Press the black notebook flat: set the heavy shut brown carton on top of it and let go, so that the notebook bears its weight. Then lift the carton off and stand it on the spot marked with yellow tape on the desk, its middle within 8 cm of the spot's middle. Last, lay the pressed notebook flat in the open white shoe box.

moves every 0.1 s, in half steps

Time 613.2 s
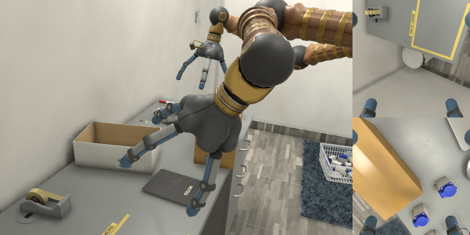C524 R534597566481597487515516597195t500390679i609500679m500609679r391500679e643569581 L499585383451582530580529552195t500610679i610500679m500390679r390500679e565518460

R501498496 L501500498
Ri503500499r497500499
Ri513500494r487500494
Ri523500489r477500489
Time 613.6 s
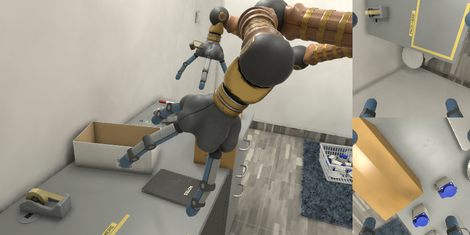C524 R533597566481597487515516597195t500390679i616500676m500609679r384500676e643569581 L499585383452582530580529552195t500610679i610500679m500390679r390500679e565519461

Ri526500486r474500486
Ri522500486r478500486
Ri515500488r485500488
Ri509500492r491500492
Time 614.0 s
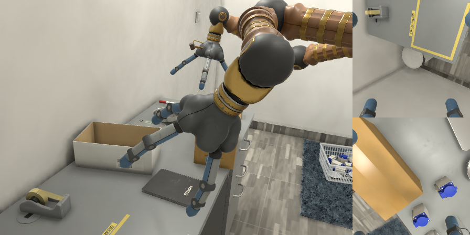C524 R533597566481597487515516597195t500390679i642500660m500609679r358500660e643569581 L499585383452582530580529552195t500610679i610500679m500390679r390500679e565519461

hold
hold
R504496499499496502500 L502492488499498504500
R509496499498490506500e514496509 L503484473494494506500
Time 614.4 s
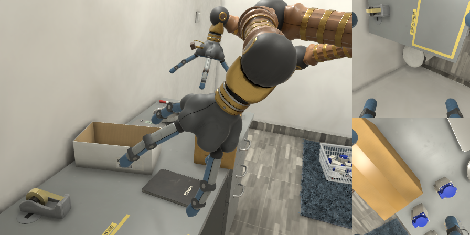C524 R534597566480597486513517598195t500390679i645500657m500609679r355500657e643570581 L499584382450582528579531553195t500610679i610500679m500390679r390500679e565519460

R515494499496482511500e532492519 L502474456490490511500
R522492499495476515500e538500517 L503462442485484518500
R523494499494472517500e539516509 L504456432482482521500
R523494499492470518500e535524503 L503456429482482521500
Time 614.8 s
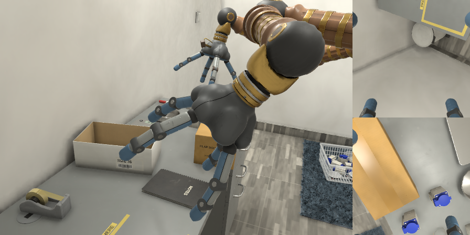C524 R538596566473594478491521597195t500390679i646500657m500609679r354500657e652570585 L499575368437576512568547557195t500610679i610500679m500390679r390500679e565519461

R523494499492468518500e532524500 L502456427480480521500
R523494499492468516500e528522499 L500454426480480523500
R523494501492470516500e526520498 L501456429480480523500
R522494499492470518500e524522498 L502458431482480521500
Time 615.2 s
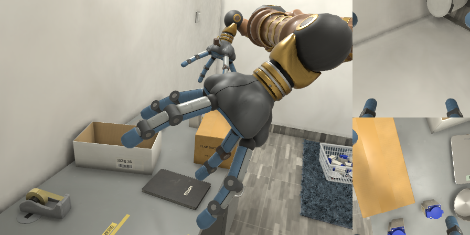C524 R543594566467588465465523591195t500390679i646500657m500609679r354500657e660576585 L499565352425565491550565557195t500610679i610500679m500390679r390500679e565523460

R522496499492470518500 L501464441485484518500
R523498499492470516500 L501474454487488514500
R523502499492470516500 L501484471490492509500
R522506499494470517500 L502494488
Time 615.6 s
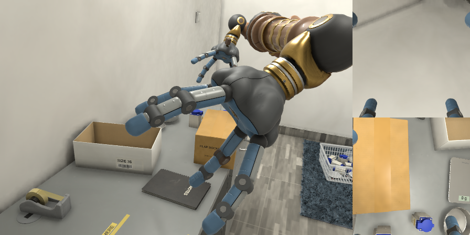C524 R547595566465580452441521578195t500390679i646500657m500609679r354500657e665581584 L499559344420557481540574555195t500610679i610500679m500390679r390500679e564527459

R521510501494470517500
R521516501492470516500
R522524499492470516500
R522532499492470516500
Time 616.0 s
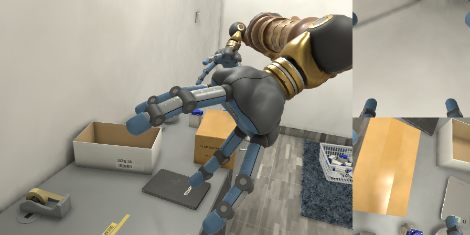C524 R552598566467574441424516563195t500390679i646500657m500609679r354500657e668586581 L499559344420557480539574555195t500610679i610500679m500390679r390500679e564528460

R522546499492470516500e504520487
R522564499494470517500e503522484
R522574499494470517500e498524480
R520580498494470517500e494522481
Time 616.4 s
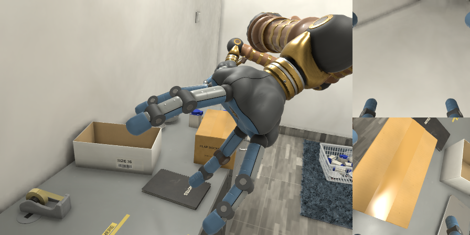C524 R557614566473565429408506539195t500390679i646500657m500609679r354500657e669592577 L499559344420557480539574555195t500610679i610500679m500390679r390500679e564528460

R517570499496476513500
R513552498497482509500
R510530497498488506500
hold
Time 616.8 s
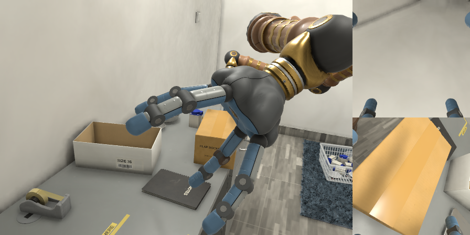C524 R559624566478561424404500528195t500390679i646500657m500609679r354500657e668595574 L499559344420557480539574555195t500610679i610500679m500390679r390500679e564528460

R501500496
R501498498
hold
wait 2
R502496494 L502500494
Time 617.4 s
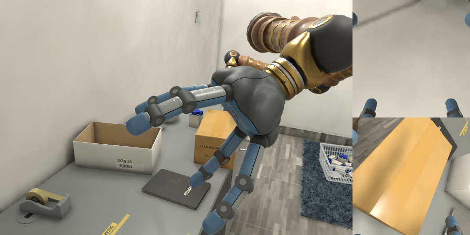C524 R559624566478561424404500528195t500390679i646500657m500609679r354500657e668595574 L499559344420557480539574555195t500610679i610500679m500390679r390500679e564528460

hold
R501496496
L501500496
hold
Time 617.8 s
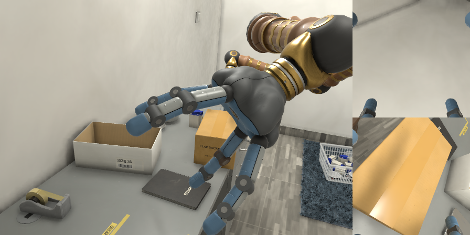C524 R559624566478561424404500528195t500390679i646500657m500609679r354500657e668595574 L499559343420557480539574555195t500610679i610500679m500390679r390500679e564528459

R501500496
R499512489
R497524484
R494530479
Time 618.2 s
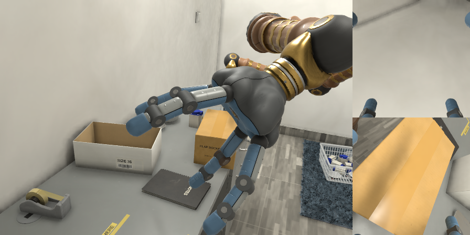C524 R559628564478561424404500528195t500390679i646500657m500609679r354500657e668597573 L499559343420557480539574555195t500610679i610500679m500390679r390500679e564528459

R495534477
R496536475
R495534477t500504500m500497500
R496530482t500509500m500491500e496506492
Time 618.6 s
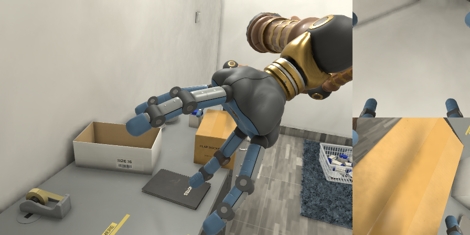C524 R557636559478561424404500527195t500393679i646500657m500608679r354500657e668601569 L499559343420557480539574555195t500610679i610500679m500390679r390500679e564528459

R497526484t500512500m500488500
R499512489t500510500m500489500
R500502494502500501500t500507500m500489500
Rt500505500m500489500
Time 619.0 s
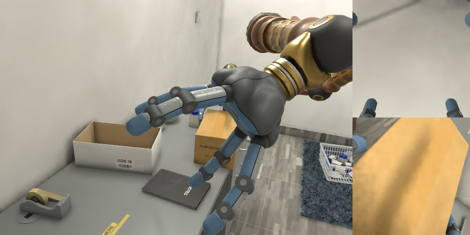C524 R557639557478561424404500527168t500405679i646500657m500593679r354500657e668602568 L499559343420557480539574555195t500610679i610500679m500390679r390500679e564528459

R503496499t500505500m500489500
Rt500506500m500501500
Rt500507500m500502500
Rt500502501i499500501m500490501r501500501
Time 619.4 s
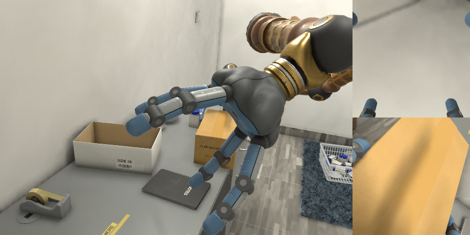C524 R557639557478561424404500527162t500410679i646500657m500592679r354500657e668602568 L499559343420557480539574555195t500610679i610500679m500390679r390500679e564528459

R501498498t500512501i496500504m500471500r504500504
R501494498t500523501i493500506m500455497r507500506
R501476498t500527500i492500506m500454496r508500506
R500456494t500530499i492500506m500453495r508500506
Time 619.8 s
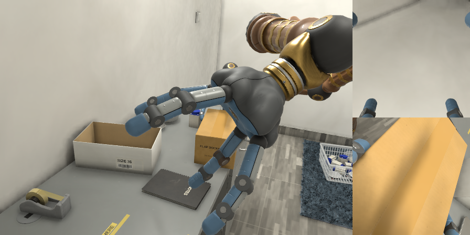C524 R557638557478562424404500527157t500410680i640500663m498587679r356499659e668602569 L498559343420557480540574555195t500610679i610500679m500390679r390500679e564528459

R494440479500504500500t500531499i492500506m502454495
R487440458497506501500i492500505m505454495r508502506
R477456431495510503500i492500505e494514485
R466476413495512503500i492500505e494524473
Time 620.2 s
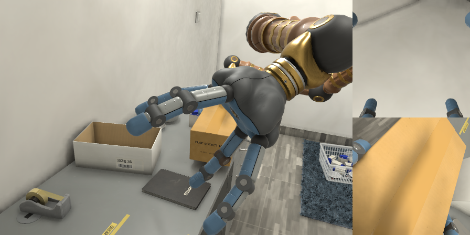C524 R552628546474564427406500534156t500411680i629500670m498587679r355499658e669603568 L499559343420557480539574555195t500610679i610500679m500390679r390500679e563528459

R462490405495514503500i492500505e491532463
R463494403495516503500i491500505e493534459
R465494404495518503500i491500504e496536456
R466494406495522503500i493500503e498538451
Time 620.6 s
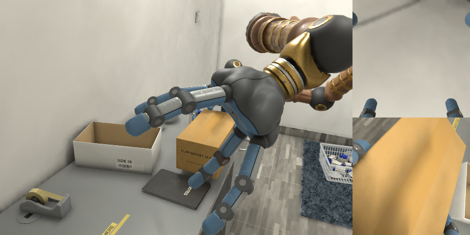C524 R543628525465564432411500546156t500411680i619500675m498587679r355499658e668610559 L499559343420557480539574555195t500610679i610500679m500390679r390500679e564528459

R466494406494528504500e504542444
R466494406494532504500e506544439
R470494414494532504500i499500501m505454495e507544435
R474494421497534503500e508542433
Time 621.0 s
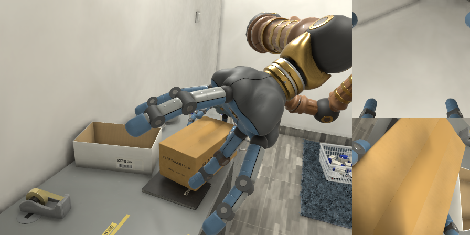C524 R535628506449563442425500566156t500411680i616500677m498587679r355500658e668619547 L499559343420557480539574555195t500610679i610500679m500390679r390500679e564528459

R476494427497534503500e506538432
R477494431496534505500e507536430
R479494436496534505500e505534430
R481492439496534505500e503530429
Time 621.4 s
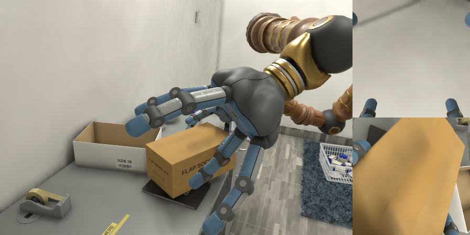C524 R528629491436564457445501584156t500411680i616500677m499587679r355500658e668627532 L499560343420557480539574555195t500610679i610500679m500390679r390500679e564528459

R482494441498534506500e500526430
R482494441498534506500e497520435
R482494441498534506500e492516442
R481492443500534506500m506454494e485510451
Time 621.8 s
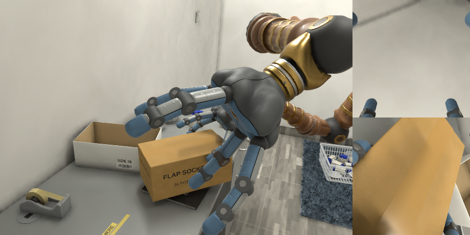C524 R524629480427564473466500594156t500411680i616500677m499587679r355500658e666630520 L498560343420557480539574555195t500610679i610500679m500390679r390500679e564528459

R481496445500534506500e480506459
R484500448500530506500e479502468
R489510463500522506500e493504470
R494520479500512506500e507508473
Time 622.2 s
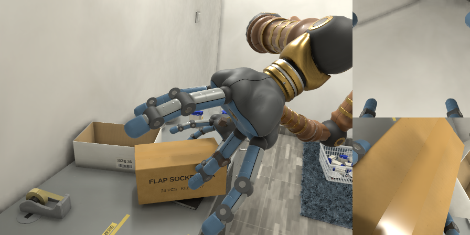C524 R519632469423564492489500599156t500411680i616500677m500587679r355500658e660630513 L498560343420557480540574555195t500610679i610500679m500390679r390500679e564528459

R501524492500506506500e518510479
R504518499
R503510503m502454495r508499506
R501502503
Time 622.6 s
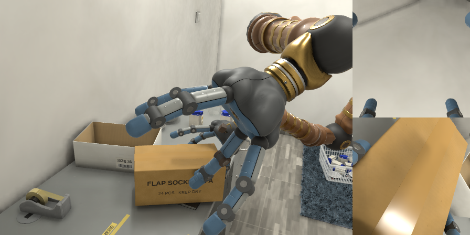C524 R519635469422562492491500600156t500411679i616500677m501587679r358501660e664632509 L499559343420557480539574555195t500610679i610500679m500390679r390500679e564528459

hold
Rr508499506
R500504500t500521500m501467498r505500504
R502504501t500506501m500490501r501500501
R504504501t500499500m500501500r500499500
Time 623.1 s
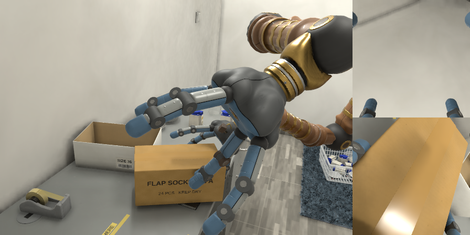C524 R519635469422562492491500600159t500409679i616500677m502588679r358501660e664632509 L499560343420557480539574555195t500610679i610500679m500390679r390500679e564528459

R504504501t500499500r501500500
R508502501t500499500m499501500r501500500
R515490501t500499500m499502500
R521478501t500495500i507500497m499506500r499500499
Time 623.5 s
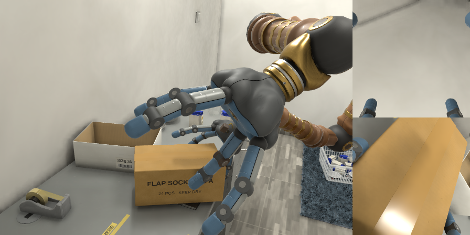C524 R520635469422562493491500600163t500407679i616500677m502590679r359500660e665633508 L498560343420557480540574555195t500610679i610500679m500390679r390500679e564528459

R523474501t500488500i517500491m499514500r497500498
R520478503t500490500i519500489m499517499r496500498
R513486500t500492501i516500489m499514500
Rt500495500i514500490m499507500
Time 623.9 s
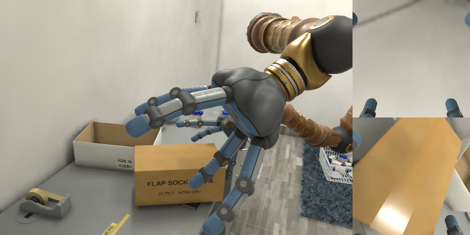C524 R524631469421561493491500600195t500394680i636500666m500609679r355500658e668634506 L499560343420557480539574555195t500610679i610500679m500390679r390500679e564528459

Rt500494499i511500491r499500500
Rt500497499
Ri503500497
Ri505500496
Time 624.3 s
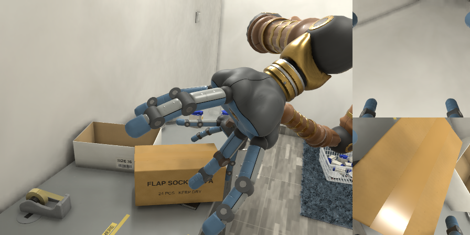C524 R524631469422562493491500600195t500390679i641500662m500610679r354500657e667634506 L499560343420557480540574555195t500610679i610500679m500390679r390500679e564528459

R503498503i505500496
Ri504500496
Ri501500499
Ri501500498
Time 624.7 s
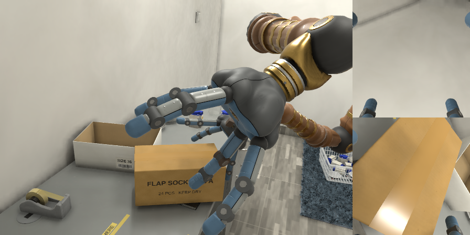C524 R524631470422562493491500600195t500390679i644500660m500610679r354500658e668634506 L499560343420557480539574555195t500610679i610500679m500390679r390500679e564528459

Ri503500497
hold
Ri505500496
hold
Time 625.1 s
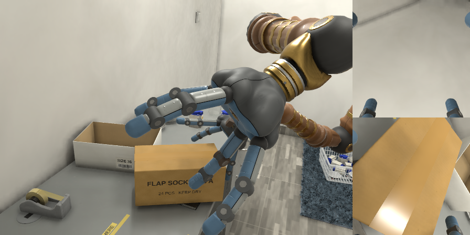C524 R524631470422562493491500600195t500390679i645500659m500610679r354500658e668634506 L499560343420557480539574555195t500610679i610500679m500390679r390500679e564528459

Ri503500497
hold
hold
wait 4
R502500501
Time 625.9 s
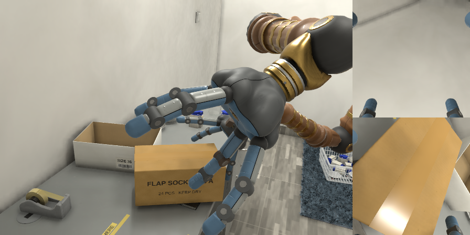C524 R524631470422562493491500600195t500390679i646500657m500610679r354500658e668634506 L499560343420557480539574555195t500610679i610500679m500390679r390500679e564528459

R492508497
R483516494500498500500t500504500m500497500
R480520495t500509500m500492500
R482520496t500512500m500489499
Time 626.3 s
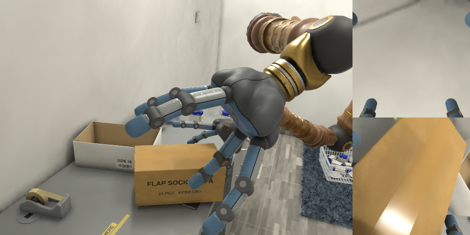C524 R520635469422562492490500599187t500397679i646500657m500604679r354500658e665633508 L498560343420557480540574555195t500610679i610500679m500390679r390500679e564528459

R491512497t500511500m500490499
Rt500508500m500489499
Rt500505500m500488500
Rt500505500m500489500
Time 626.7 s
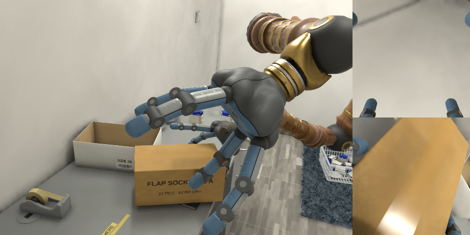C524 R519636468422562492490500599164t500408679i646500657m500591678r354500658e664633508 L499560343420557480539574555195t500610679i610500679m500390679r390500679e564528459

Rt500505500m500499500
Rt500507500
Rt500501501i498500501m500489502r501500501
Rt500511502i493500506m500470501r504500504
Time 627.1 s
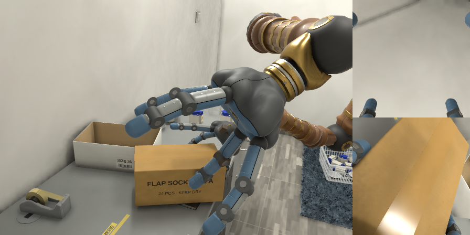C524 R519636468422562492490500599161t500410679i645500658m500591679r354500658e664633508 L499560343420557480539574555195t500610679i610500679m500390679r390500679e564528459

R502494501t500522501i492500506m500454497r507500506e494496513
R501478498t500527500i492500506m500453496r509500507e482492521
R499460491t500530499i492500506m501453495r510500508e468488525
R490452467499504502500t500531499i492500505r511500508e445480524
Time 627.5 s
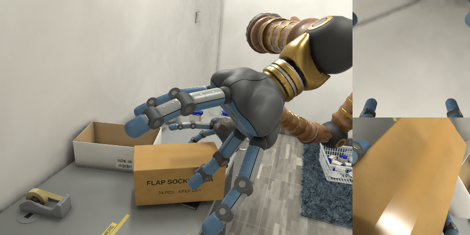C524 R518632467423563493490500600156t500410680i635500665m498586679r358500662e661631512 L498560343420557480540574555195t500610679i610500679m500390679r390500679e564528459

R478456442499512504500i492500505m504454494r512501509e425472515
R475468424499516504500t500530499i492500505r510500508e416466505
R472480421500516506500i493500504r508500506e419466490
R468490420500516506500t500529499i493500504e425468472
